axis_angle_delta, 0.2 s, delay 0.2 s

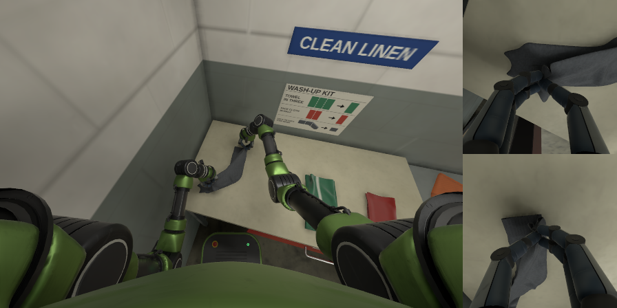R 658 -86 915, -1 0 -100, -19 -98 1, 0, tips 0 -8 145, 12 5 147, -12 4 147. L 416 121 914, 0 0 -100, 35 -94 0, 0, tips 0 7 145, 12 -5 146, -12 -5 147. Base. Camera 103 1 1707, 53 0 -85, 1 -100 0

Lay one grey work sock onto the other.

right position: 1.2 3.9 -2.5; rotation: -0.05 -0.31 0.95 1.6; thumb: 0.0 2.3 -1.3; index: 0.0 -1.8 -0.9; middle: 0.0 -1.8 -0.9
left position: 0.6 3.5 -2.6; rotation: 0.02 0.06 1.00 1.5; thumb: 0.0 -2.4 -1.4; index: 0.0 1.7 -0.9; middle: 0.0 1.9 -1.0
base: 0.0 0.0 0.0
